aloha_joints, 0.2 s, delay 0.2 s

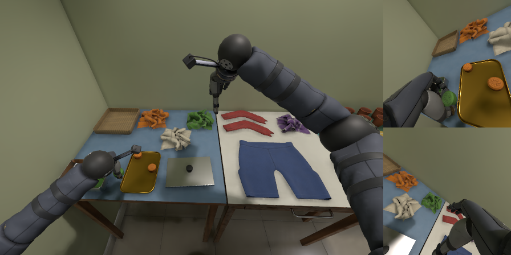R joints 82 24 -61 95 50 -98 57, 606 -76 323, 0 0 -100, 100 0 0, 96, tips 15 -12 123, 21 106 124, 4 106 125, -13 107 122, -28 104 102. L joints 16 46 -29 126 14 -99 72, 460 292 86, 0 0 -100, -83 -56 0, 20, tips 15 -22 124, 15 -69 125, 7 -44 66, -10 -41 60, -22 -40 54. Torso joints 717. Base. Head 0 43. Camera 133 1 634, 73 1 -68, 1 -100 0
[0.276, 0.807, -0.509, 2.205, 0.247, -1.730, 1.261, 0.21, 0.015, -0.022, 0.124, 0.015, -0.069, 0.125, 0.007, -0.044, 0.066, -0.010, -0.041, 0.060, -0.022, -0.040, 0.054, 1.430, 0.416, -1.067, 1.655, 0.871, -1.717, 1.000, 1.00, 0.015, -0.012, 0.123, 0.021, 0.106, 0.124, 0.004, 0.106, 0.125, -0.013, 0.107, 0.122, -0.028, 0.104, 0.102, 0.717, 0.000, 0.000, 0.000, 0.009, 0.754]

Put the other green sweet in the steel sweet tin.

[0.177, 0.938, -0.378, 2.172, 0.326, -1.660, 1.310, 0.05, 0.016, -0.031, 0.123, 0.016, -0.062, 0.124, 0.006, -0.044, 0.066, -0.010, -0.041, 0.060, -0.021, -0.040, 0.054, 1.430, 0.417, -1.067, 1.656, 0.871, -1.716, 0.999, 1.00, 0.015, -0.012, 0.123, 0.021, 0.106, 0.124, 0.004, 0.106, 0.125, -0.013, 0.107, 0.122, -0.028, 0.104, 0.102, 0.718, 0.000, 0.000, 0.000, 0.009, 0.754]
